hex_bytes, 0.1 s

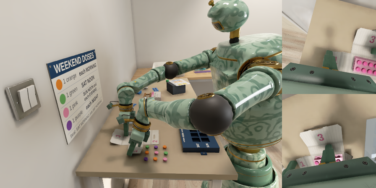R -110 469 751, -8 99 -12, 8 13 99, 0. L -82 462 598, -41 91 -2, 9 6 99, 0. Base. Camera 1283, -3 34 94, 100 8 0

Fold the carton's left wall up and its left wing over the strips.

800800800800800800FFF80C8097DE800800800FFF800800800
